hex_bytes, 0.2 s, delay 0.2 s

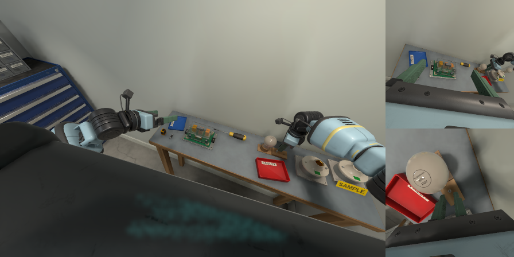R 472 581 372, 0 100 0, 64 0 77, 20. L -117 361 387, 61 44 66, 79 -27 -55, 110. Base. Camera 641, 0 75 66, 100 0 0

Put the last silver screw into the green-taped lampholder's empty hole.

82A7FD893800800800D28800800800800800800000800800800
